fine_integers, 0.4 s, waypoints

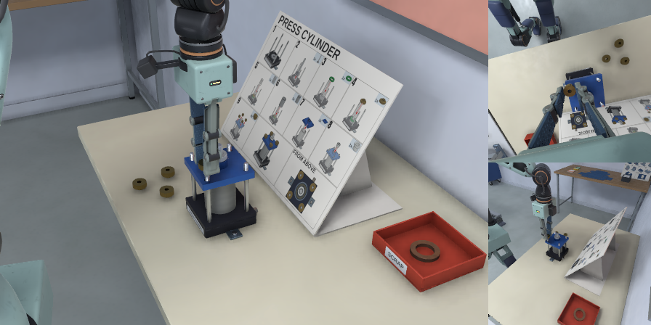R 367 257 961, -1 0 -100, -24 97 0, 27. Base. Camera 256 -566 1474, 17 83 -54, 98 -21 -1
36670,25711,96092,3827,-31119,-16,2654,0,0,0

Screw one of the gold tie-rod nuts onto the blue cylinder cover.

36670,25711,95492,3754,-31208,5,47,-4,18,0
